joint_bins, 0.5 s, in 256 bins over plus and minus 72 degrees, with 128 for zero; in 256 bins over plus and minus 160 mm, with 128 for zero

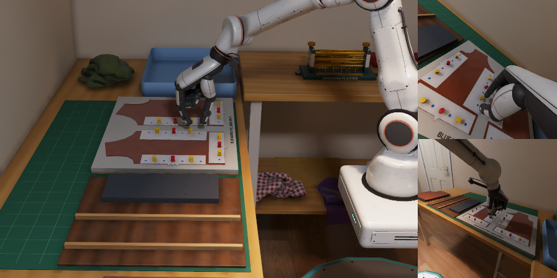R joints 32 14 106 20 40 -64, 599 -242 69, -7 0 -100, 100 0 -7, 8, tips 21 47 177, 21 90 179, 9 62 105, -14 58 93, -30 55 84. Torso joints 346. Base. Camera 562 1293 785, 0 -89 -46, -100 0 1

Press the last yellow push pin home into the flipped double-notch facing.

128 122 119 116 144 134 11 128 128 128 129 123 127 128 128 128 128 128 128 128 128 128 128 128 128 128
